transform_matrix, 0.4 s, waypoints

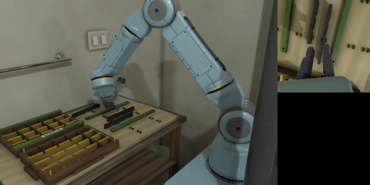R 548 70 94, 23 -51 -83, -91 -41 0, 21. Base. Camera -173 700 500, 64 -69 -33, -73 -68 -1
matrix: 0.336 -0.913 0.231 0.548 -0.756 -0.407 -0.512 0.070 0.562 -0.002 -0.827 0.094; gripper: 0.021
base: 0.000 0.000 0.000

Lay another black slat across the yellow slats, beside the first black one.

matrix: 0.048 -0.998 0.034 0.554 -0.818 -0.059 -0.573 0.022 0.574 0.000 -0.819 0.076
